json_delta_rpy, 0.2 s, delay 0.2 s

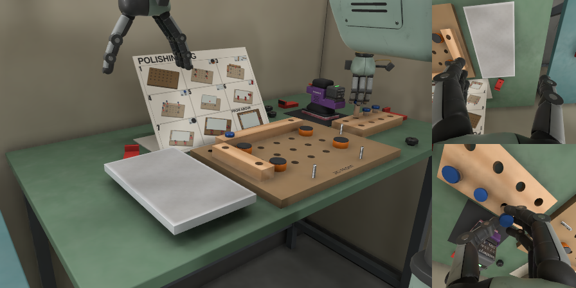R 567 -469 98, 1 0 -100, -77 64 -1, 22, tips 0 -16 144, 23 9 144, 0 23 147, -23 9 144. L 380 330 299, -1 0 -100, 0 100 0, 126, tips 0 76 145, 23 -74 147, 0 -74 147, -23 -74 147. Base. Camera -309 542 405, 83 -43 -36, -46 -89 0

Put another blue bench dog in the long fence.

{"right": {"position": {"x": 5.1, "y": 50.1, "z": 4.1}, "rotation": {"roll": 0.0, "pitch": 0.0, "yaw": 6.7}, "grip": 0.06, "thumb": {"thumb_x": 0.0, "thumb_y": -1.1, "thumb_z": 0.7}}, "left": {"position": {"x": 0.1, "y": 0.0, "z": 0.0}}}
